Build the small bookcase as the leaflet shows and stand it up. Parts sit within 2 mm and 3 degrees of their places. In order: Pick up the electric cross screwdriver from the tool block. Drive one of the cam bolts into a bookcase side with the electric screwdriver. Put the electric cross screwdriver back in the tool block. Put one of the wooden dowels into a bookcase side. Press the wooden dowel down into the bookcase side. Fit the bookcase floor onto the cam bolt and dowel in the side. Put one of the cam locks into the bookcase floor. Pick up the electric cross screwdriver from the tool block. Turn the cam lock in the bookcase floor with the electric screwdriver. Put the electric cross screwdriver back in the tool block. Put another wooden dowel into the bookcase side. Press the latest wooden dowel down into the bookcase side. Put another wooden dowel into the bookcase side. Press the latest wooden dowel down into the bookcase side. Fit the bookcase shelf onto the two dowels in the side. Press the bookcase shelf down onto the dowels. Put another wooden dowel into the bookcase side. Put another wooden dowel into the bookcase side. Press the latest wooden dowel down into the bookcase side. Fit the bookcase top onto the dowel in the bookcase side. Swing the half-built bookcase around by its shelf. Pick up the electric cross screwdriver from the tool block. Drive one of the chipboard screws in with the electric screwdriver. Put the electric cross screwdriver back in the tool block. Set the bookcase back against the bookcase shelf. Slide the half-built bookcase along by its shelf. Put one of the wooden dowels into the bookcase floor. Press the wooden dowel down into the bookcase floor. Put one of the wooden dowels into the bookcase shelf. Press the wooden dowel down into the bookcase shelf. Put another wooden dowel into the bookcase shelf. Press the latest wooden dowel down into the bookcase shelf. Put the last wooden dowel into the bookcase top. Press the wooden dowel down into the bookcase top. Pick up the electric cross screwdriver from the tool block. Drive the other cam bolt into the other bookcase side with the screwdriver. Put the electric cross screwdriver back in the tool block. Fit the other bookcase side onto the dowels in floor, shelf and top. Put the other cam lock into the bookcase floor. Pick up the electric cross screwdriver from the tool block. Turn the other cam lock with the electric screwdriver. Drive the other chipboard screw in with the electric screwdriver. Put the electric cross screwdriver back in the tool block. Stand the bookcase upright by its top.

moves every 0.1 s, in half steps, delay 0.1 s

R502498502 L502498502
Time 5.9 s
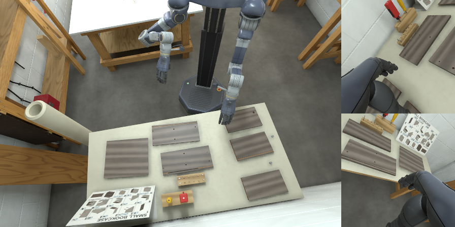C566 R479741426500600501472500404096t515488623i521606624m504606625r487607622l472604602e444732501 L565755357500600500528500596096t515512623i521394624m504394625r487393622l472396602e594752438

B502498503
B507493511
B514486522
R496502499 B521479533
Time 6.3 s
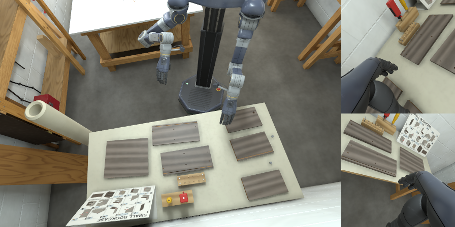C566 R479741422499600500475500403096t515488623i521606624m504606625r487607622l472604602e440732495 L567754356500600500525500597096t515512623i521394624m504394625r487393622l472396602e593752437

B528472543
B534467552
L496500501 B539463560
B543460566
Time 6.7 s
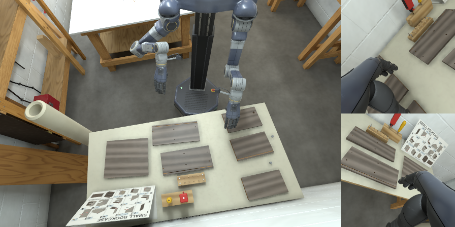C566 R475741400500600500490500400096t515488623i521606624m504606625r487607622l472604602e426732467 L572754348500600500510500600096t515512623i521394624m504394625r487393622l472396602e586752432

B546457570
B549456574
B550455576
B550454575
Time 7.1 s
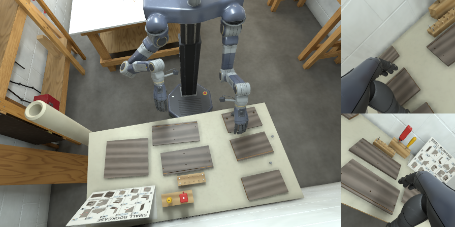C566 R477741368500600501513501401096t515488623i521606624m504606625r487607622l472604602e415732422 L583754339500600500487500599096t515512623i521394624m504394625r487393622l472396602e578752424

B548455573
B546458570
B542461565
B538464558
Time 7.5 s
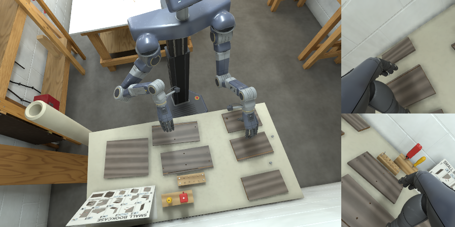C566 R485741338500600501534501406096t515488623i521606624m504606625r487607622l472604602e413732378 L595755332500600500466500594096t515512623i521394624m504394625r487393622l472396602e572752415

B533468551
B527474542
B520480532
B513487521
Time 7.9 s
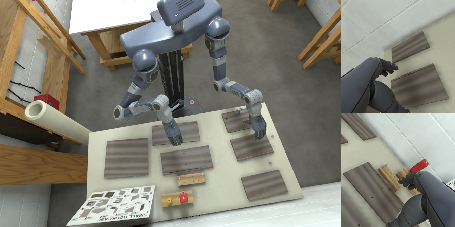C566 R494741321499600501546501411096t515488623i521606624m504606625r487607622l472604602e416732351 L604755329500600500454500589096t515512623i521394624m504394625r487393622l472396602e569752409

B506494510
hold
hold
hold
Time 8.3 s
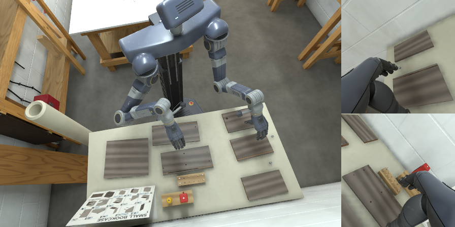C566 R496741320499600500547500412096t515488623i521606624m504606625r487607622l472604602e417732348 L605754330500600500453500588096t515512623i521394624m504394625r487393622l472396602e569752408

hold
hold
hold
hold
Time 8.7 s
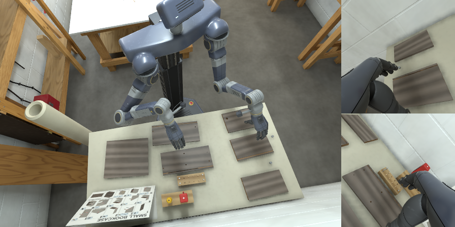C566 R496741319499600500547501412096t515488623i521606624m504606625r487607622l472604602e417732348 L605755330500600500453500588096t515512623i521394624m504394625r487393622l472396602e569752408

hold
R503498475500504500500t500505501i500495501m500494500r500494500l500496502
R505500445500508500500t500512501i500488501m500488500r500488500l500491505
R508500420500510500500t500511501i500487501m500488500r500488500
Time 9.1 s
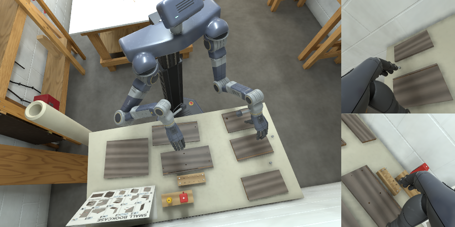C566 R496741313499600501545501411092t515493624i521599626m504600625r488600622l472600604e418731346 L605754330500600500453500588096t515512623i521394624m504394625r487393622l472396602e569752408

R508500406500512500500t500513500i500489500m500488500r500488500l501494503e514480468
R507498402498512500500t500502500i500501500m500499500r500494500l501495502e516476466
R507498402498512498500t500516500i500493500m500496500r500494500l501494502e520476467
R509498402498512498500t500504500i500497500m500497500r500497500l500498501e524476465
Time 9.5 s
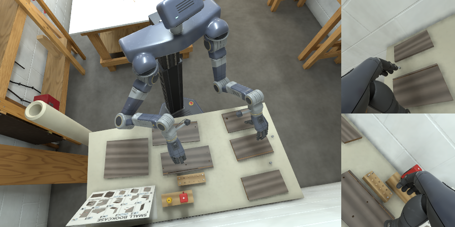C566 R498741292500600501537501407073t515504625i521591626m504592625r488589622l473592608e422726339 L605755330500600500453500588096t515512623i521394624m504394625r487393622l472396602e569752408

R509498402498514500500t500504500m500495500r500497500l500496501e529476464
R509500402498514500500t500500499m500499500r500498500e534476465
R507504402498512500500t501521498i500490500m500495500e534476467
R507506402498512498500t500499500i500498500m500497500e536476467
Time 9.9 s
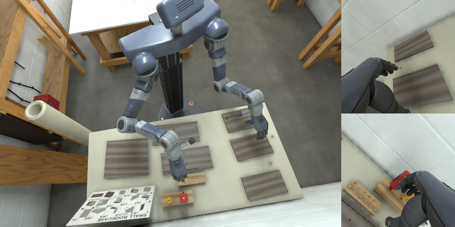C566 R499742270499600501527501404058t515514624i521586626m504588625r488586622l473588609e429720331 L605755330500600500453500588096t515512623i521394624m504394625r487393622l472396602e569752408

R507510402498514498500e542476468
R507512404496514501500e548472467
R508512408496512501500
R508508422498510500500
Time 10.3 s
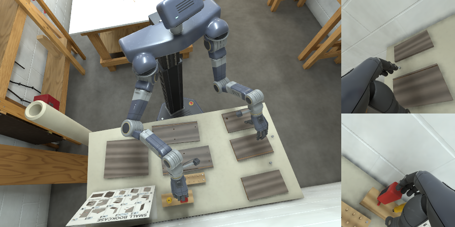C566 R501745248500600501518501402062t515509624i521585626m504585625r488586622l473588609e438715324 L605755330500600500453500588096t515512623i521394624m504394625r487393622l472396602e569752408

R506506441498508500500
R502502469
hold
hold
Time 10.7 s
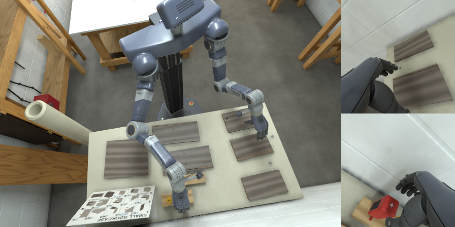C566 R502746240500600500515500401062t515508624i521585626m504585625r488586622l473588609e444712322 L605755330500600500453500588096t515512623i521394624m504394625r487393622l472396602e569752408

hold
R500500502
hold
R502512502500502500500
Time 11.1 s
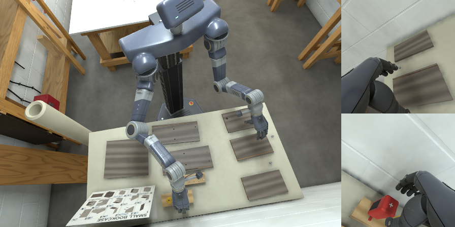C566 R501746240500600500515500401062t515508624i521585626m504585625r488586622l473588609e444712322 L605755330500600500453500588096t515512623i521394624m504394625r487393622l472396602e569752408

R502532502
R500550500
R500558500
R500562502e503522510
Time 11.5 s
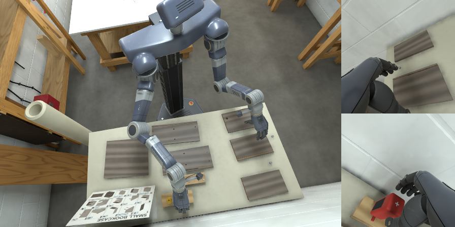C566 R502756239500600500514500401062t515508624i521585626m504585625r488586622l473588609e445716323 L605755330500600500453500588096t515512623i521394624m504394625r487393622l472396602e569752408

R501562504e503520510
R499556504500502498500e507520509
R501550504e509518509
R500536502498500500500
